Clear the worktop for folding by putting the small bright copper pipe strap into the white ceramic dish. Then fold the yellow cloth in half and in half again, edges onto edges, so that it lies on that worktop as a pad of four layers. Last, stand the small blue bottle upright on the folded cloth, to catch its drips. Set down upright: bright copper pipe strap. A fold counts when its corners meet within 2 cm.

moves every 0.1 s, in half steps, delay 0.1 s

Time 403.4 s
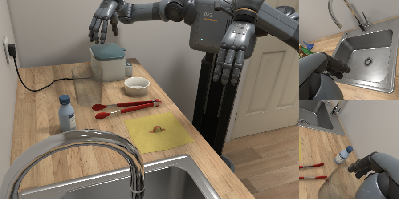C530 R464581514500600500458500409096t517487622i529606624m506607625r482607621e476580610 L561574428501600500541500591096t517513622i529394624m506393625r482393621e651569455

hold
Lm500502500
Lm500519499r501511502
Lm500544486r504542495
Li500501500m500555464r505563468
Lm500540458r503550450
Lm500517470r501523457
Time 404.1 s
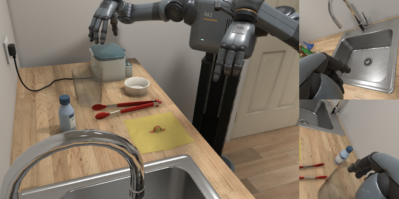C530 R464581514500600500458500409096t517487622i529606624m506607625r482607621e476580610 L561574428501600500541500591072t517513622i529395624m506452592r487457591e651569455

hold
Lm500502493r500501493
Li500501501m500501495r500499495
L492510503500510500500t500494502i499511502
L477528510500528500500t500489502i498516500
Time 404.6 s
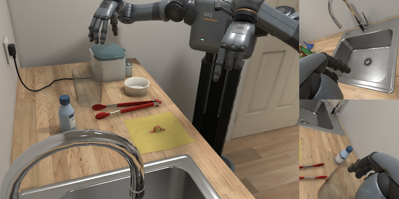C530 R464581514500600500458500409096t517487622i529606624m506607625r482607621e476580610 L560575428501600500543500590068t517512622i529398625m506457575r487460567e651570455

L466542516500540500500t500488501i499513498
L463546518500546500500t500489499i499510492
L461546519500548500500t500490494i499511486
L461546519500548502500t500488487i499511487
L463548518500548502500t500489485i499510492
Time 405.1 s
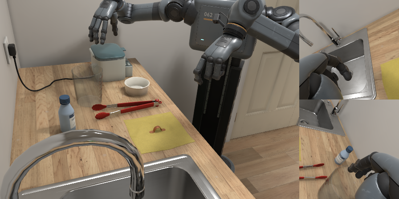C530 R464581513500600500458500409096t517487622i529606624m506607625r482607621e476580610 L550587432501600500576499565035t517491618i527422611m506457575r487460567e650576456

L462548516500548500500t500490490i499509498
L460548517500548500500t500490496i500504500
L460548517500546502500t500498500i500502500
L461548519500546502500t500494498i499508497m500500498r500500498
L463548518500548500500t500498499i500501500m500499500r500500501
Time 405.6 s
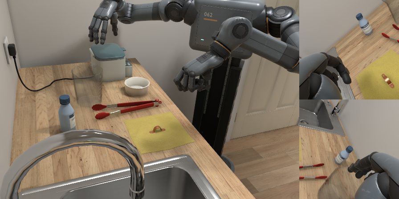C530 R464581513500600500458500409096t517487622i529606624m506607625r482607621e476580610 L539600437500600500597500526019t517480608i526432609m506457574r487460566e646582457

L463548518500548500500t500497499m500500501r500500501
L461548519500548500500t501497499i500502499m500500499r500500499
L460546517500548500500t500499500i500499500m500500501r500500499
L462546516500548500500r500500501
L463550518500548500500m500500501r500500501
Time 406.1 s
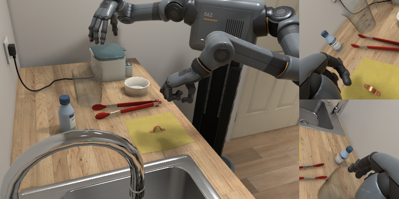C530 R464581513500600500458500409096t517487622i529606624m506607625r482607621e476580610 L529613441501600500598499481015t518476607i526432608m506456575r487460566e634585458

L464550516500548502500
L468552515500548502500
L470554513500548500500
L472556513498548500500
L475556510498548500500
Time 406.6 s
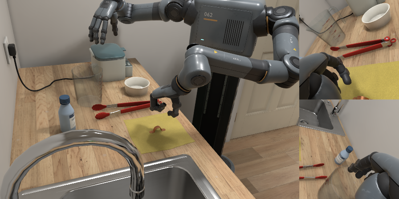C530 R464581513500600500458500409096t517487622i529606624m506607625r482607621e476580610 L520628445500600500580500440016t517476607i526431609m506456575r487460567e618586461

L479554508498544500500
L485548507500538500500
L490532504500526500500
hold
L500500500498502500500
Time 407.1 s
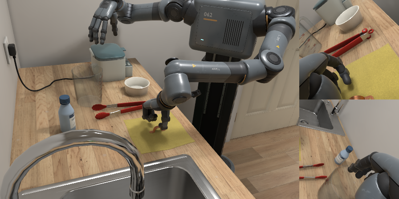C530 R464581513500600500458500409096t517487622i529606624m506607625r482607621e476580610 L516638447500600501560500420016t517476607i526431609m506456575r487460567e605585466

hold
L502500500
L502502498
L499506496500502500500
L499508494500504500500
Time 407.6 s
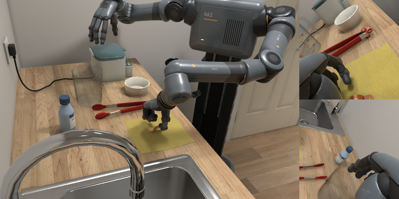C530 R464581513500600500458500409096t517487622i529606624m506607625r482607621e476580610 L516639446500600500559500419016t517476607i526431609m506456575r487460567e605585466

L499508494500506500500
L501510496
L500512498
L500512498
L500510500
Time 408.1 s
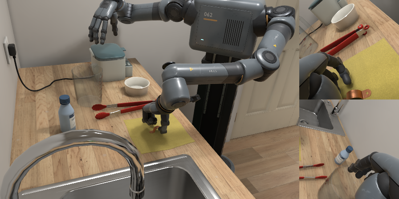C530 R464581513500600500458500409096t517487622i529606624m506607625r482607621e476580610 L516642445500600500557500418016t517476607i526431609m506456575r487460567e602585467

L500510500
L500512500
L502512500
L502512500
L500512500
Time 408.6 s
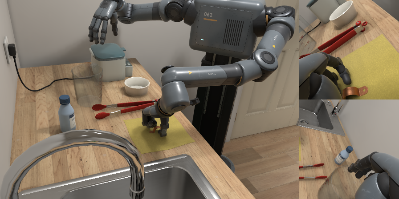C530 R464581513500600500458500409096t517487622i529606624m506607625r482607621e476580610 L516645445500600500557500418016t517476607i526431609m506456575r487460567e601586468

L500500500
hold
hold
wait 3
Li500500501
L500498500t500495500i500504500
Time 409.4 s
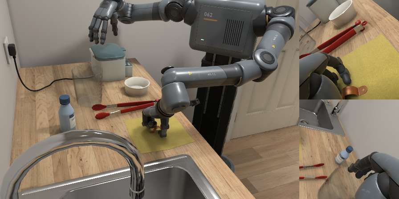C530 R464581514500600500458500409096t517487622i529606624m506607625r482607621e476580610 L516645445500600500557500418016t517476607i526431609m506456575r487460567e601586468

Li500505500
Li500505500
Li500505500
L500498502t500499500i500505500
Lt500498500i500505500
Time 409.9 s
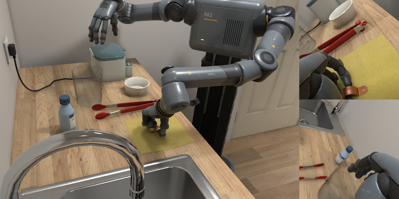C530 R464581513500600500458500409096t517487622i529606624m506607625r482607621e476580610 L516644445500600500557500418007t517471607i525439609m506456575r487460567e601586468

Lt500497500i500505500
Lt500497500i500505500
Lt500497500i500505500
Lt500497500i500505500
L500498500t500496500i500505500
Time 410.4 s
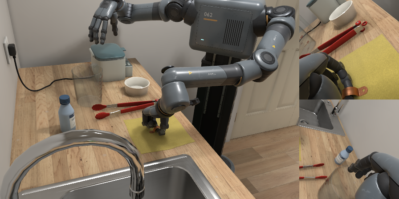C530 R464581513500600500458500409096t517487622i529606624m506607625r482607621e476580610 L516644445500600500557500418000t518467607i525447609m506456575r487460567e602586468

L500496500t500496500
L500488500t500496500
L500478500t500496500
L500470500t500495500
L500468500t500495500
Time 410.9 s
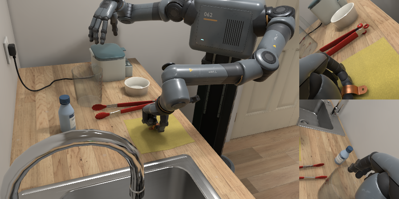C530 R464581513500600500458500409096t517487622i529606624m506607625r482607621e476580610 L516640446500600500557500418000t517462608i524449609m506456575r487460567e602585467

L502478500t500499499i500501499
Lt501497498i500504498m500500498r500500498
L500500500t501495497i500506496m500500497r500500497
Lt501494497i500506496m500500497r500500497
L499496504m500500497r500500497
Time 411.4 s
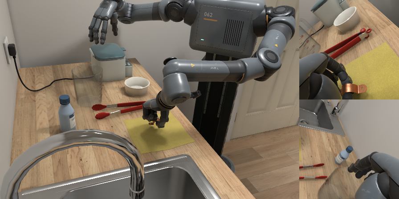C530 R464581513500600500458500409096t517487622i529606624m506607625r482607621e476580610 L516637445500600500557500418000t517460607i524450608m506456572r487460564e603584466

L495480519m500500497r500500497
L492462536m500500497r500500497
L486450559m500500497r500500497
L479446579500498500500m500500497r500500497
L473456596m500500497
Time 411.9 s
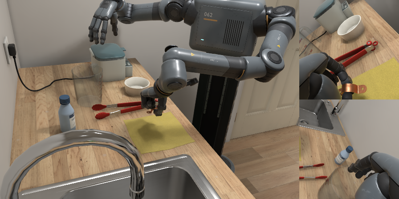C530 R464581513500600500458500409096t517487622i529606624m506607625r482607621e476580610 L512627457500600500557500418000t517460607i524450608m506456568r487460559e606584465

L473470604m500500497r500499498e496504503
L471484608502498500500m500500497e491506508
L469492609m500499498r500499499
L469496609r500499499
L469496609500498502500r500499499
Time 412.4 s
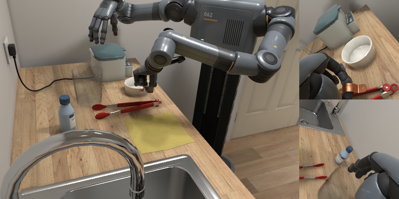C530 R464581513500600500458500409096t517487622i529606624m506607625r482607621e476580610 L504623486501600500558500419000t517460607i524450608m506455564r487458557e602586468

L472496610r500499499
L472498610
L471504606
L474514598500498500500
L483532568
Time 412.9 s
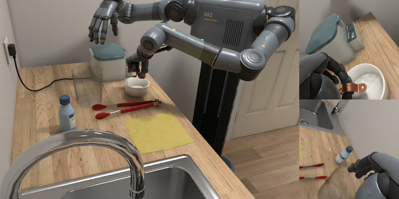C530 R464581514500600500458500409096t517487622i529606624m506607625r482607621e476580610 L495624515501600500559499420000t517460607i524450608m506455564r486457556e593588476

L490544536
L496532513
L500510502
L502500498500500502500
hold
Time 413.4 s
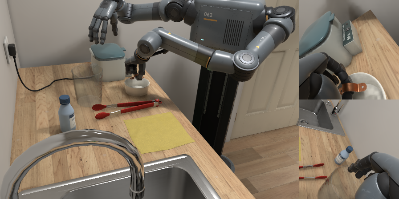C530 R464581513500600500458500409096t517487622i529606624m506607625r482607621e476580610 L494630519500600500560500420000t517460607i524450608m506455564r486457556e591591478

L502502498t502494497i500506496
L502510489t502490495i499509494
L503518483i499510494
L502526488
L501532496
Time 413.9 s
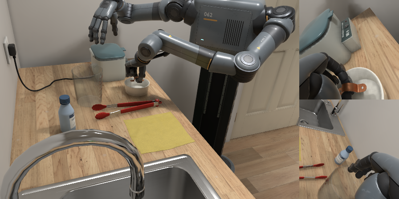C530 R464581513500600500458500409096t517487622i529606624m506607625r482607621e476580610 L494634517500600500560500420000t516459607i524451608m506455564r486457556e593592478

L500532500t503492496i500508495
L500526502i500507495r500500501
L500516502m500500501
hold
hold
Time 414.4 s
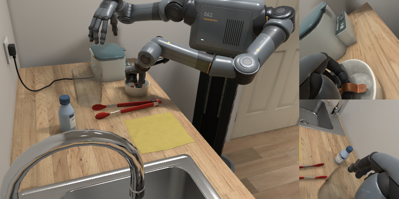C530 R464581513500600500458500409096t517487622i529606624m506607625r482607621e476580610 L494640517500600500560500420000t516459607i524451608m506455565r486457557e593595479

hold
Lt500501505i500502501
Li500496503
Lt499502505i500496503
Lt499504505i500496503
Lt499505505
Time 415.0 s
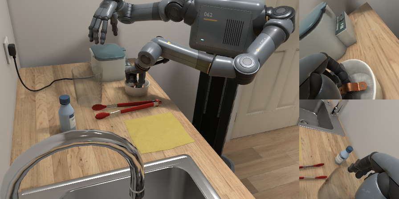C530 R464581513500600500458500409096t517487622i529606624m506607625r482607621e476580610 L494639517500600500560500420000t515461612i524447612m506455565r486457557e593594479

Lt499504504
Li500499502
Lt499501502i500499502
Lt499501502i500498502
Li500498502
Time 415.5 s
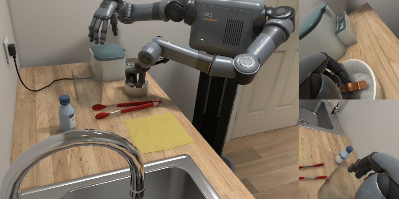C530 R464581513500600500458500409096t517487622i529606624m506607625r482607621e476580610 L494639517500600500560500420000t514466618i524445615m506455565r486457557e593594479

Lt500501501i500498502
Lt500502501i500498502
Lt499503502i500498502
Lt499504503i500498502
Lt499504503i500498502
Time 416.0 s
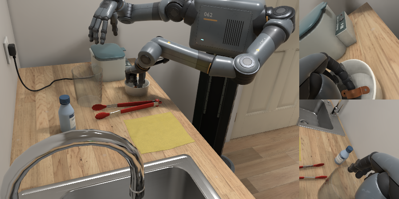C530 R464581513500600500458500409096t517487622i529606624m506607625r482607621e476580610 L494639517500600500560500420004t513469620i525441619m506455565r486457557e593594479

Lt499503502i500498502
Li500498502
Lt500501500i500497501
Li500497502
hold
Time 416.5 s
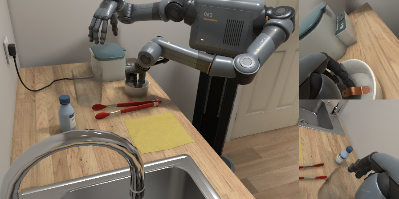C530 R464581513500600500458500409096t517487622i529606624m506607625r482607621e476580610 L494639517500600500560500420010t512473623i525437622m506455565r486457557e593594479

L502496500i500498501
L502492500i500497501
L500488500
L500476500i500498501e499486492
L500462500i500499501e498480490
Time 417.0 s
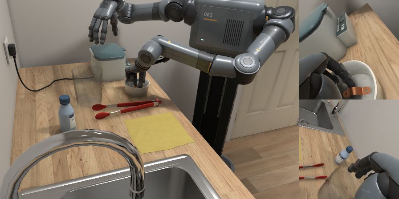C530 R464581513500600500458500409096t517487622i529606624m506607625r482607621e476580610 L495637517500600500560500420012t512473623i525433624m506455565r486457557e593593478

L500448498e494478491
L502440500e494478491
L502446500e493480493
L500458498e495482495
L500478500
